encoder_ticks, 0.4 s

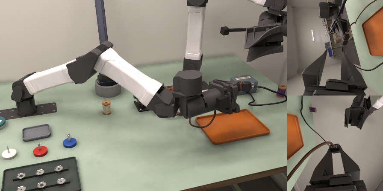R joints 51 65 53 -34 44 79, 366 311 963, -11 99 7, -26 -10 96, 24. L joints -57 -1 105 88 15 -28, 303 381 1037, 77 -58 -26, -5 36 -93, 45. Camera 1068 -183 1403, -83 25 -50, 29 96 0
2623,2786,2655,1657,2554,2947,24,1403,2041,3246,3045,2224,1731,45

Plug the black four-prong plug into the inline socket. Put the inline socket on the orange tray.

2685,2776,2581,1974,2734,2607,19,1403,2040,3245,3045,2227,1734,45
